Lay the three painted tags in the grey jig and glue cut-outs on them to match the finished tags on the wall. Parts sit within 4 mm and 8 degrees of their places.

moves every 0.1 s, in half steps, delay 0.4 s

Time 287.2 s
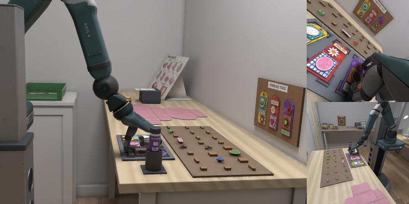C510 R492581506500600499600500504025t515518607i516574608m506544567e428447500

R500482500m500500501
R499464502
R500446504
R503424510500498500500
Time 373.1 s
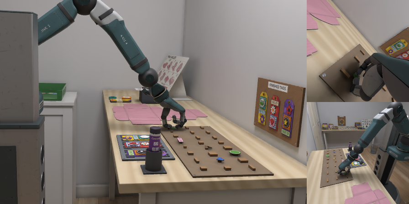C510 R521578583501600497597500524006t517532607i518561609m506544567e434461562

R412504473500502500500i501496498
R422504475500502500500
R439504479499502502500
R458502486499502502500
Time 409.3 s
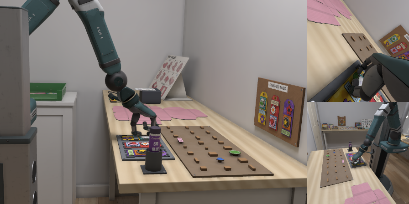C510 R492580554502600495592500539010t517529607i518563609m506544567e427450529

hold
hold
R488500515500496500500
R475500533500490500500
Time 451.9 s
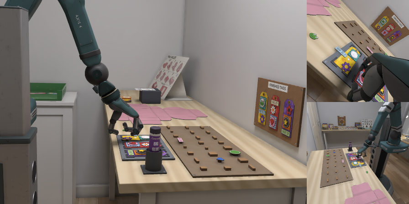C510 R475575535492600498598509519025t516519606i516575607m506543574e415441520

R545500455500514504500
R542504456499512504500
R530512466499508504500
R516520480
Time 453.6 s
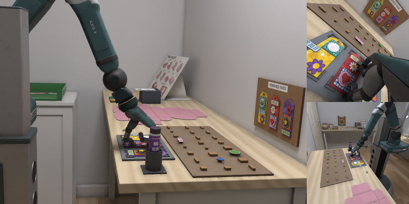C510 R489580522486599499599514505025t516519606i516575607m506543574e425447515

hold
hold
hold
hold
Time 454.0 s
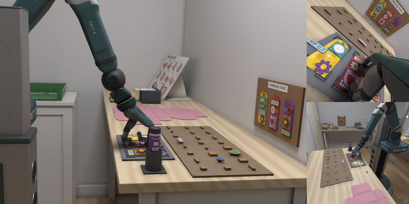C510 R487580525486599499599514508025t516519606i516575607m506543574e425446516

hold
hold
R498498506500498500500
R497500514500496500500
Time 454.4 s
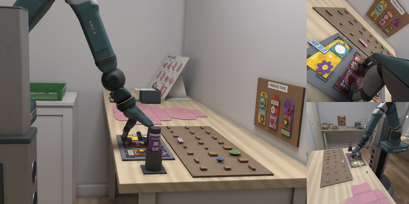C510 R487580526486599499599514509025t516519606i516575607m506543574e425446517

R497500518500496500500
R498500516500496500500
hold
hold
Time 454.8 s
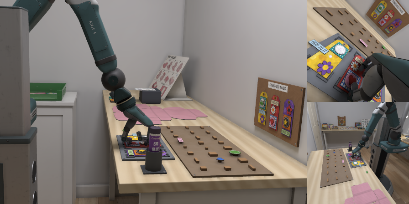C510 R487580526486599499599514509025t516519606i516575607m506543574e425446517

hold
R501500498
R501500496500502500500
R501500496
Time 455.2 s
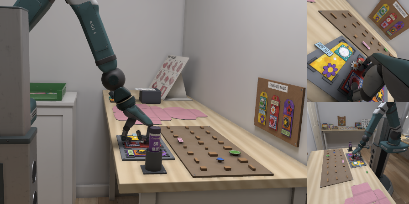C510 R487580529486599498598514512025t516519606i516575607m506543574e424446518

R502500501
R499500508500498500500
R497500514500496500500
R496500518500494500500
R496500518
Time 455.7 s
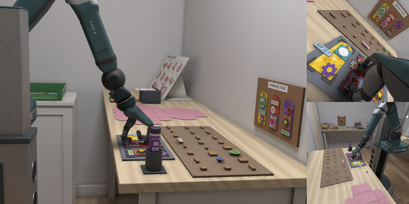C510 R487580529486599498598514511025t516519606i516575607m506543574e425446518

R498500512500498500500
hold
hold
hold
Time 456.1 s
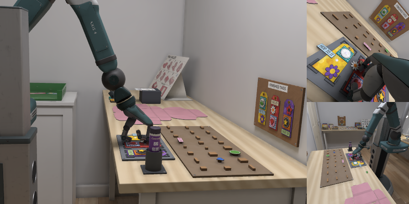C510 R486580531486599498598514514025t516519606i516575607m506543574e424446519

R499496497
R500490496
R501484498
R500480500
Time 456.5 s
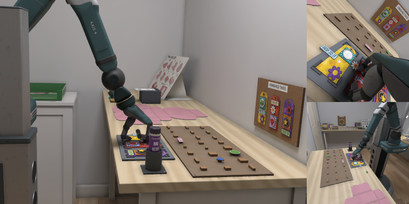C510 R486580533486599498598514515025t516519606i516575607m506543574e424446520

R500478500
R500478500
R500488500
R500496500
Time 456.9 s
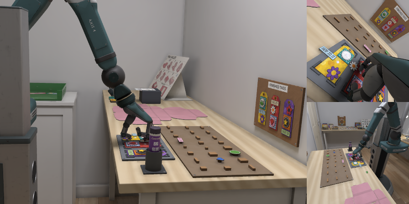C510 R486578532486599498598514515025t516519606i516575607m506543574e423445519

hold
hold
R504500484500504500500
R510500467500510500500
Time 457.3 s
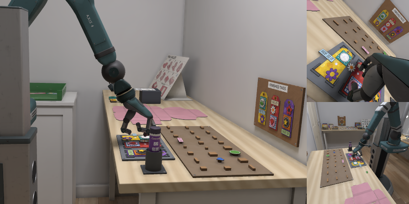C510 R486574532486599498598514515025t516519606i516575607m506543574e419443519

R517500449499514502500
R524500432499518504500
R527500416499520504500
R528500410499522502500
R524500415499520502500
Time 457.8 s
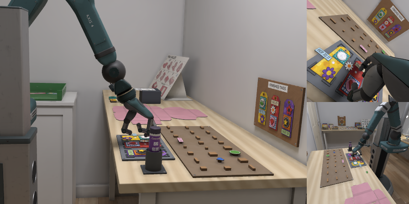C510 R487574529486599498598514511025t516519606i516575607m506543574e420443517

R522502425499518502500
R514514445499512502500
R508524469499506502500
R503516486
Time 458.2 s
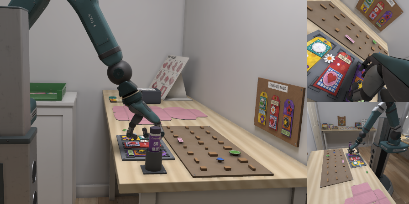C510 R493574513483599501599517497025t516519606i516575607m506543574e423445511

hold
R499500497
hold
hold
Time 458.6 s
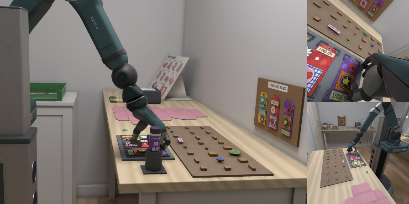C510 R496577502482598503597518487025t516519606i516575607m506543574e426448507

R504504501
R506510502
R504512501
R501508503
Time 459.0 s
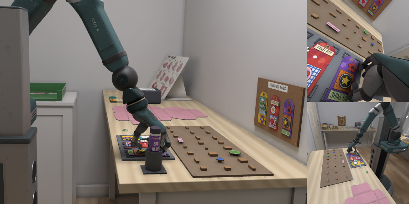C510 R496578501482598502597518487025t516519606i516575607m506543574e427448506

R497502507500498500500
R492500514500496500500
R489500517500496500500
R489500517500496500500
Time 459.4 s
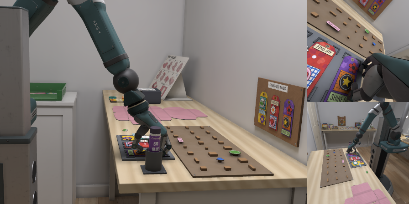C510 R497580501482598502597518487025t516519606i516575607m506543574e429449506

R494500511
hold
hold
hold
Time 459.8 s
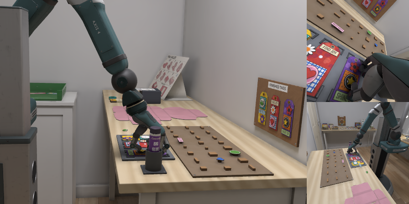C510 R495580504482598502598518490025t516519606i516575607m506543574e428449507

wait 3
R499500497
R501500496
R508500497
R511500500
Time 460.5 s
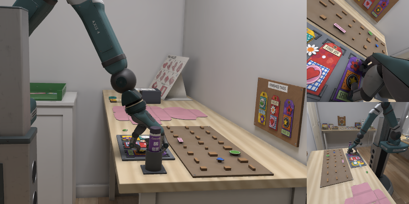C510 R495580505482598502598518491025t516519606i516575607m506543574e428449508

R505500508
R498500516500496500500
R495498519
R494500517500496500500
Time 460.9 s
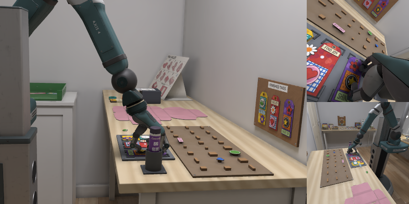C510 R496580504482598502598519490025t516519606i516575607m506543574e428449507

R496500509
hold
hold
R501500498
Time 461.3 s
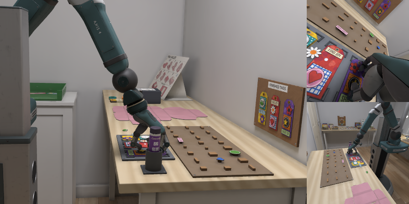C510 R495580508482598501598518493025t516519606i516575607m506543574e428449509

R501500496
R505500498
R506500500
R502500507
R494500515501498498500
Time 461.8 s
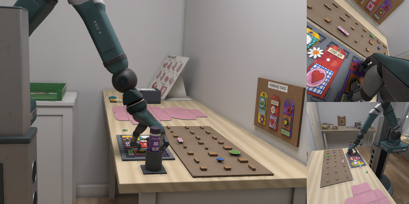C510 R495580508481598501598519493025t516519606i516575607m506543574e428449509

R489500517501496498500
R488500515500496500500
R493500508
R497500503
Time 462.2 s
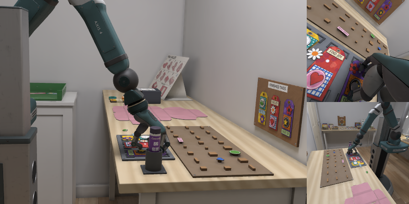C510 R496580509482598501598518494025t516519606i516575607m506543574e429449509

hold
hold
hold
R497500507500498500500
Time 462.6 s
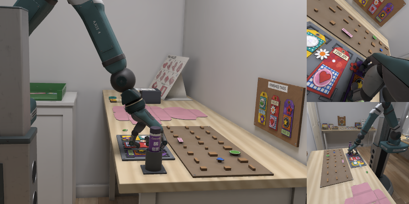C510 R494580511482598501598518496025t516519606i516575607m506543574e428448510

R497500514500496500500
hold
hold
hold
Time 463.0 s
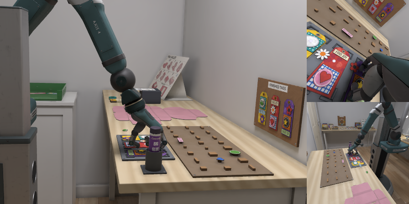C510 R494580511482598501598518496025t516519606i516575607m506543574e428448510

hold
R500496500
R501490498
R501484498
R500478500
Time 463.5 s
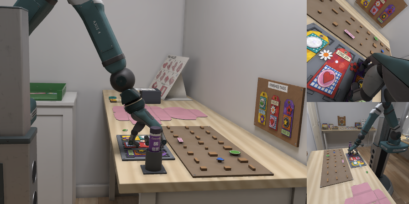C510 R494580513482598500598518497025t516519606i516575607m506543574e427448511

R500478500
R500480500
R500488500
R500496500
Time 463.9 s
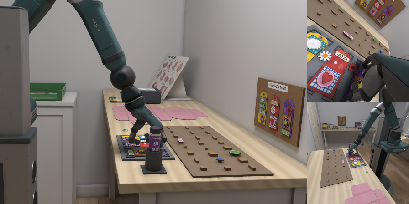C510 R494577513482598500598518497025t516519606i516575607m506543574e426447511

hold
hold
R498498495500502496500
R496498488500504489500
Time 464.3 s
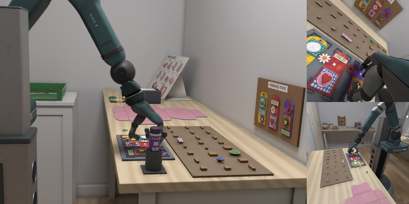C510 R494574513482598500598518497025t516519606i516575607m506543574e423445511

R494498483500504483500
R491502478500506478500
R491504473498506476500
R490506475498506476500
R493514480499504480500
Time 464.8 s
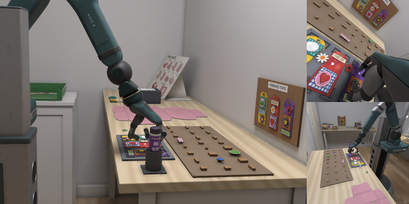C510 R493574511487599501599513495025t516519606i516575607m506543574e422445511

R495522485498504489500
R497516492500502496500
hold
R500500500
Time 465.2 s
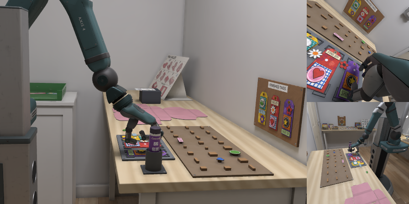C510 R492575506505600500599495491025t516519606i516575607m506543574e421444509

hold
hold
R500506500
R500512500
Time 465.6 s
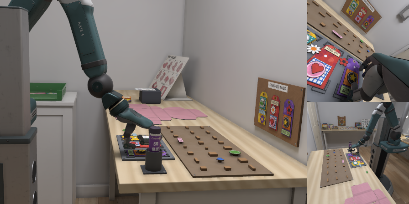C510 R492577505508600499599492490025t516519606i516575607m506543574e424446508

R502512501
R502508501
R506504500
R512502502
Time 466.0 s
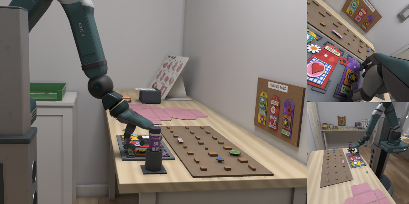C510 R492578505508600499599492490025t516519606i516575607m506543574e425446508

R516500504501498498500
R516500502
R516500502500498500500
R516500502
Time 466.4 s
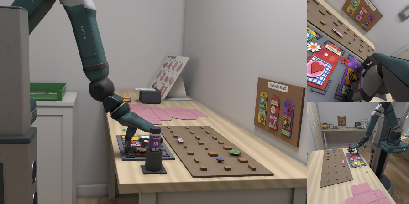C510 R493580505508600499599492490025t516519606i516575607m506543574e427448508

R516500502
R518500503
R516500502
R514498503500498500500
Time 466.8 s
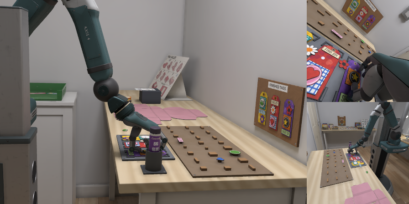C510 R497580506509600499599491491025t516519606i516575607m506543574e428449508

R507494503
R500492500
R498484499
R498478499
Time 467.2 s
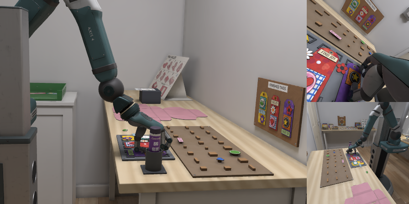C510 R500580506509600500599491491025t516519606i516575607m506543574e430450508

R498478499
R500480500
R500488500500500500500
R500496500
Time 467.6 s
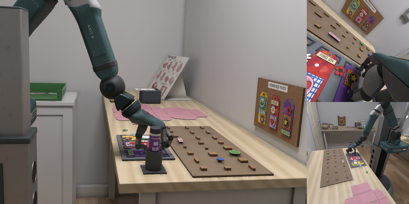C510 R501577506509600499599491492025t516519606i516575607m506543574e428449508

hold
hold
R497500518500496500500t499495503i499506504
R494498538501492503500t499493504
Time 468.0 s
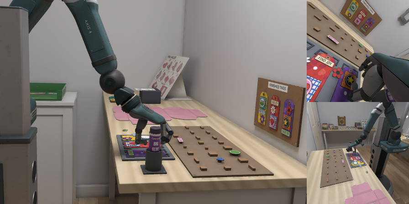C510 R501574506509600499599491492025t516519606i516575607m506543574e425447509

R491498563500486506500i499505503
R488498583499480508500
R486498593499478508500
R487498591500480506500
R489498575500484506500
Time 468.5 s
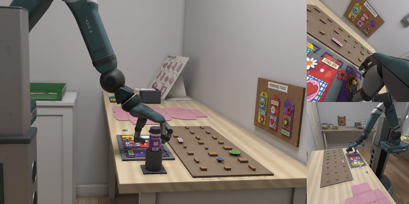C510 R500574512507600500600493496032t515514610i515580611m506543574e424446510

R490498554500488504500
R495498530
hold
hold
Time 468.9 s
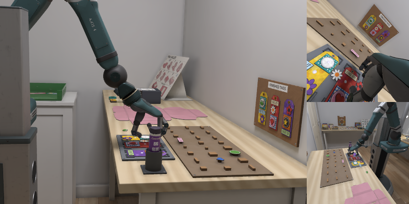C510 R497573530502600500599498512034t515513610i515581611m506543574e423445517

hold
R499500502 B499500500
B491500500
B476500500
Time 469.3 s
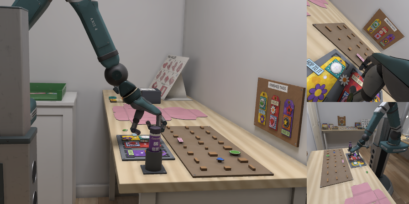C510 R496573535500600500599500515034t515513610i515581611m506543574e422445520

B460500500
B451500500
B451500500
B458500500
B471500500
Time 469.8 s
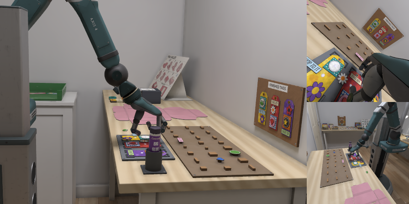C510 R496573531500600500599500516034t515513610i515581611m506543574e423445515

B488500500
hold
hold
hold
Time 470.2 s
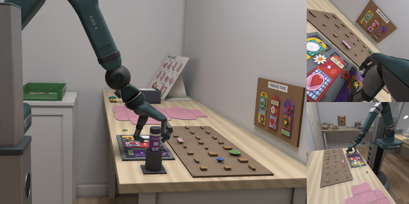C510 R500573510500600500599500515034t515513610i515581611m506543574e426445495

hold
hold
hold
hold
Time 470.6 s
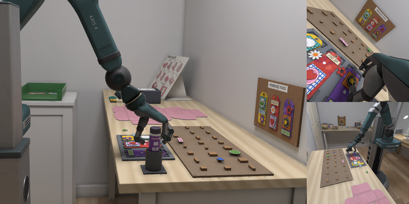C510 R500573508500600500599500516034t515513610i515581611m506543574e427445492

R501520498
R499540497
R500538500
R500526500
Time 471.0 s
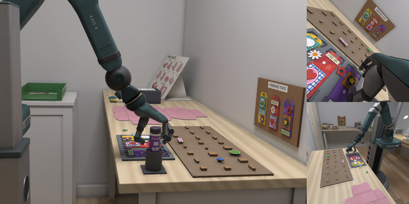C510 R500573508500600500599500515034t515513610i515581611m506543574e427445492

R500514500
R498510499t500500501
Rt501505496i501495496
R500510500t501505497
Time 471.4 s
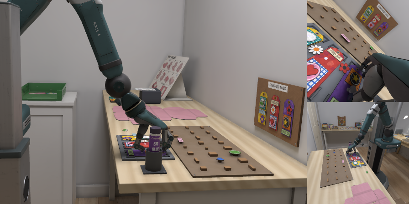C510 R500579507500600500599500515034t515513610i515581611m506543574e432448493

Rt501505497
Rt501505499i500502501
Rt500502500i500499500m500500499
Ri500498500m500500497
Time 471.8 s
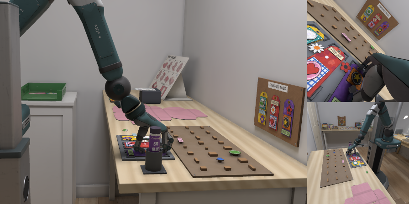C510 R500580507500600500599500515033t515514609i515580610m506543574e433449493

Rt500501500i501497499
Ri500497499m500500497
Rm500500497
Rm500500497
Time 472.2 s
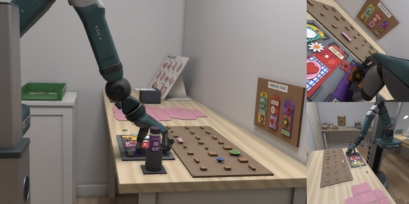C510 R500581507501600500599499515026t517520606i516578608m506544574e433450493

Rm500500497
R497498501m500500497
R496490500
R502474501t500501500i500497500
R513458500
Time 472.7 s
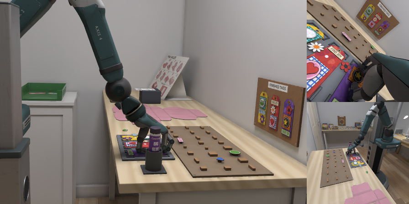C510 R501581507501600500599499515025t516521606i516577607m506544569e434450493

R536458501
R568472502500502500500t500502499
R591488502
R599496503500502500500
